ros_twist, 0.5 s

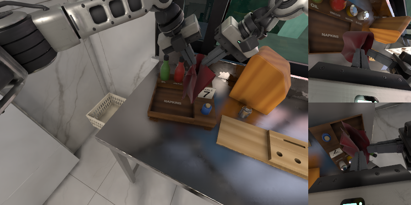R 506 -169 229, 25 50 -83, 16 82 55, 2. L 514 -123 229, 4 -56 -83, -16 -82 55, 2. Base. Head 0 49. Camera 118 0 472, 66 0 -75, 0 -100 0

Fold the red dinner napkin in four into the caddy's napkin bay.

right_twist: {linear: {x: 0.001, y: -0.014, z: -0.149}, angular: {x: 0.00, y: 0.00, z: 0.00}}
right_gripper: {position: 0.001}
left_twist: {linear: {x: 0.002, y: -0.014, z: -0.149}, angular: {x: -0.01, y: 0.00, z: 0.00}}
left_gripper: {position: 0.001}
cmd_vel: {linear: {x: 0.000, y: 0.000}, angular: {z: 0.000}}
head: {pan: 0.00, tilt: 0.00}
